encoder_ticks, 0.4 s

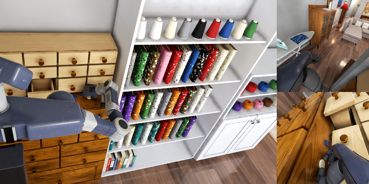R joints 89 63 -86 78 102 -62 -104, 498 -436 1079, 44 -14 -88, 31 95 0, 12, tips 17 28 106, 17 66 107, 6 44 71, -10 40 63, -21 39 57. L joints 91 84 -23 109 91 -106 77, 382 384 1473, 45 -52 -73, -68 -72 9, 96, tips 15 12 123, 21 -106 124, 4 -106 125, -13 -107 122, -28 -104 102. Torso joints 787. Camera -612 -112 2270, 63 -38 -68, -32 -92 21
3059,2768,1074,2937,3211,1342,869,12,17,28,106,17,66,107,6,44,71,-10,40,63,-21,39,57,3080,3008,1788,3293,3085,841,2924,96,15,12,123,21,-106,124,4,-106,125,-13,-107,122,-28,-104,102,787

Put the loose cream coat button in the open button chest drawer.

3101,2811,1084,3001,3233,1316,909,0,17,31,105,19,61,107,6,44,66,-9,41,59,-21,40,54,3081,3009,1790,3293,3086,840,2923,96,15,12,123,21,-106,124,4,-106,125,-13,-107,122,-28,-104,102,787
